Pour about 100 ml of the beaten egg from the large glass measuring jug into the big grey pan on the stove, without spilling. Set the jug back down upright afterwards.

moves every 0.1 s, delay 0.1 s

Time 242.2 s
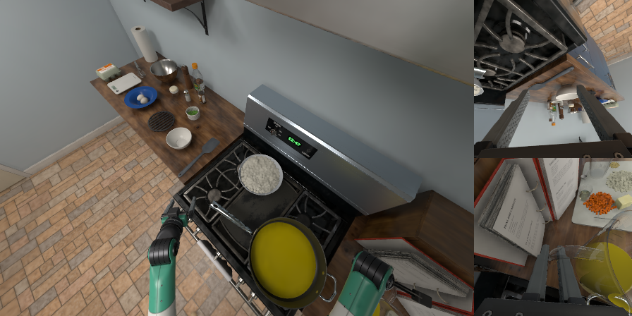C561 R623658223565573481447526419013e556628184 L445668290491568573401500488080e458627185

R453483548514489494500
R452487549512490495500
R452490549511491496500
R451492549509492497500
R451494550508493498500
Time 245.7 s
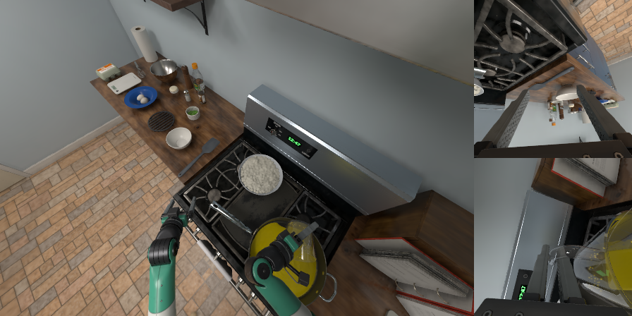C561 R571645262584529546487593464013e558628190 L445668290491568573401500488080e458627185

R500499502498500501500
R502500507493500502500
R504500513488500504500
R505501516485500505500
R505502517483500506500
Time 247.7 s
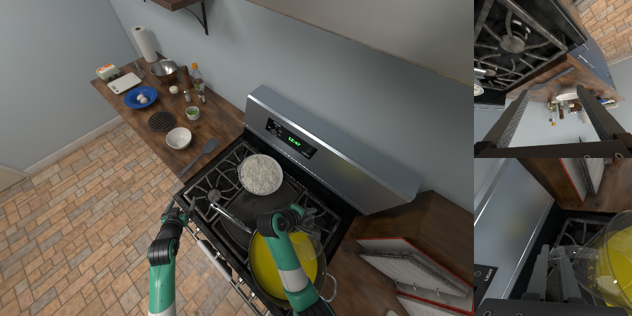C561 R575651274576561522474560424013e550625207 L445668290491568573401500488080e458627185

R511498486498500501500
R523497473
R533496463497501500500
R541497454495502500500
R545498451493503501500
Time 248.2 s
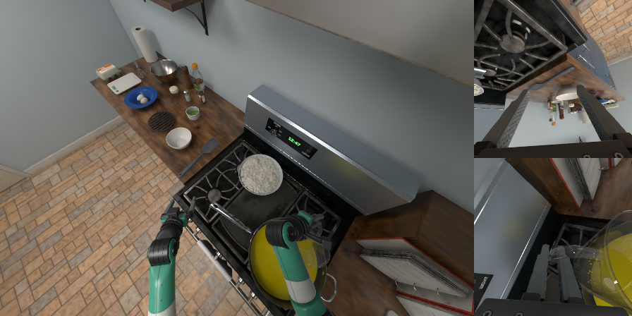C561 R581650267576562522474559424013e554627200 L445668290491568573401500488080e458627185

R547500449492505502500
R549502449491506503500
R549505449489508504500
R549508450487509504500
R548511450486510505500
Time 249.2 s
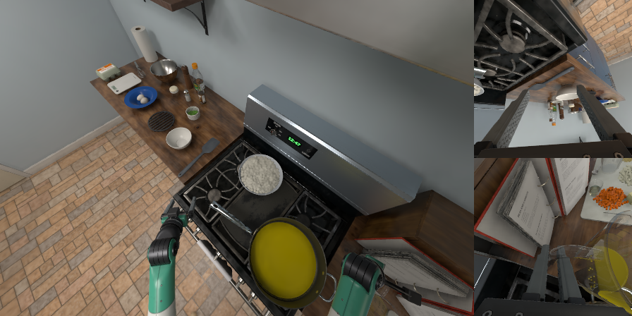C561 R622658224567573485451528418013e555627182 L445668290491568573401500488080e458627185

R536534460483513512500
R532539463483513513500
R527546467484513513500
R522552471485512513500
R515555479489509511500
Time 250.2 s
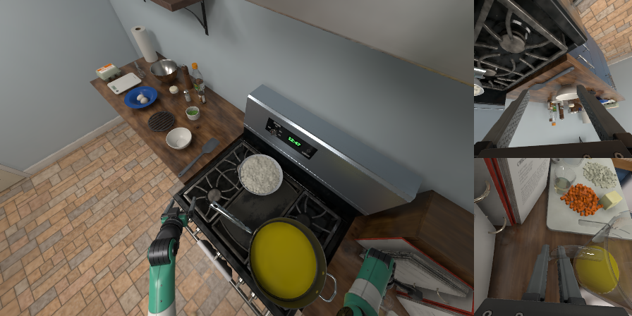C561 R642696201538574445427487432013e575625202 L445668290491568573401500488080e458627185

R500505501
hold
hold
R499500500
hold
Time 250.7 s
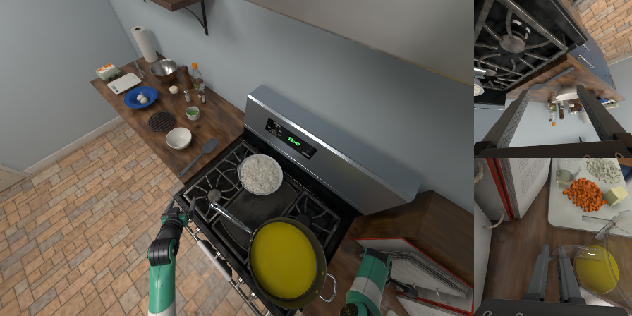C561 R642699201537575445428486432013e577624204 L446668290491568573401500488080e458627185

R499501500500500500521
hold
hold
hold
hold
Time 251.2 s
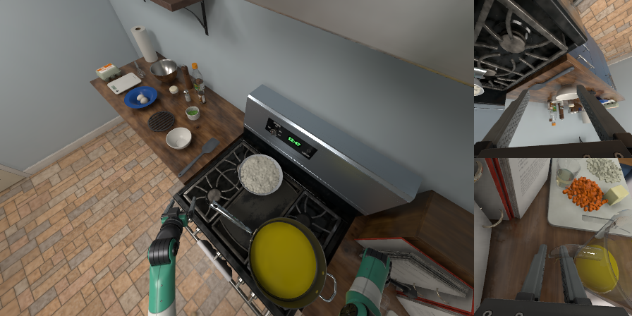C561 R641699201537575445428486432028e577624203 L445668290491568573401500488080e458627185

hold
R500499500
R498495503
R495489507
R490479515
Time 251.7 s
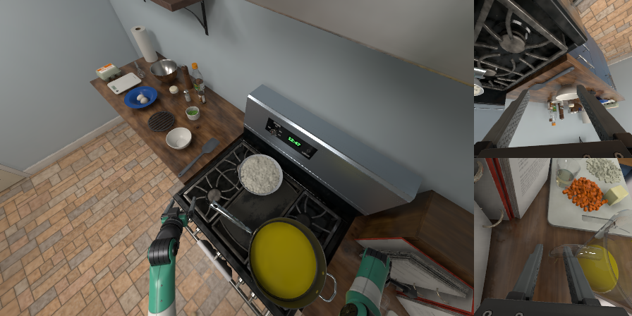C561 R641699201537575445428486432034e577624203 L446668290491568573401500488080e458627185

R486470521
R484462524
R483457525500501500540
R484454523500501500540
R486453520500501500540
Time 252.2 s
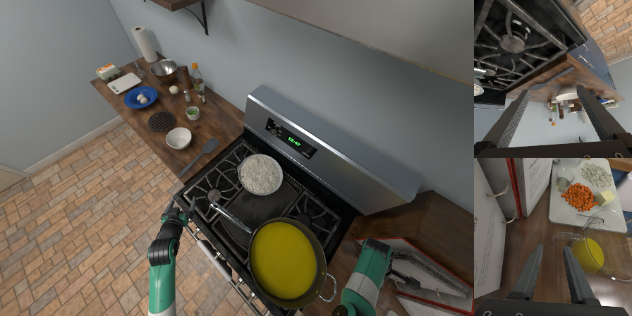C561 R636686209537575445428486432034e572625203 L446668290491568573401500488080e458627185

R490459515499500500540
R493467510499500500528
R496480506
hold
hold
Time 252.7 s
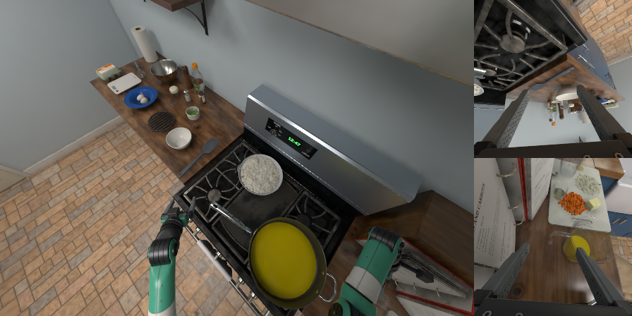C561 R632670216537575445428486432080e571625204 L445668290491568573401500488080e458627185

hold
hold
hold
hold
hold
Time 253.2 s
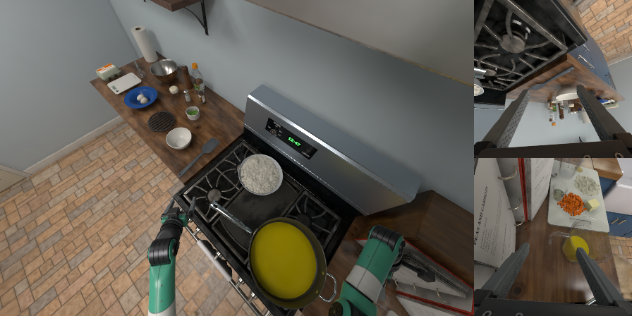C561 R631669216537575445428486432080e571625205 L445668290491568573401500488080e458627185

hold
hold
hold
hold
hold
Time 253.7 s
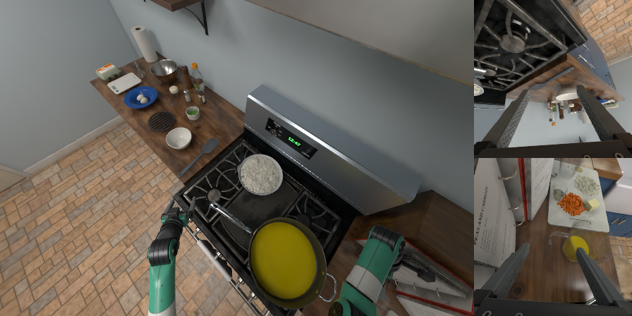C561 R632669216537575445428486432080e571625205 L445668290491568573401500488080e458627185

hold
hold
hold
hold
hold
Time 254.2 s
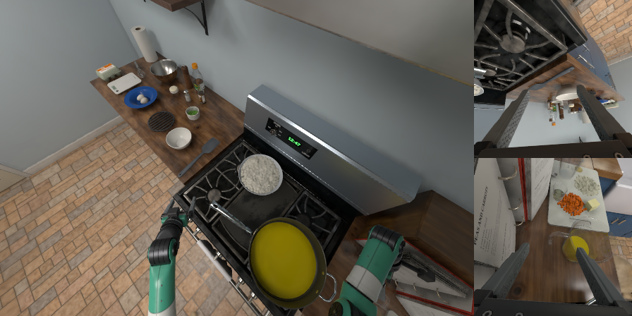C561 R632669216537575445428486432080e571625205 L445668290491568573401500488080e458627185

hold
hold
hold
hold
hold
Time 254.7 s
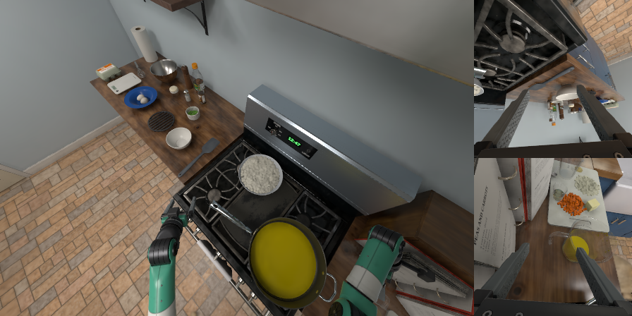C561 R632669216537575445428486432080e571625205 L445668290491568573401500488080e458627185

done
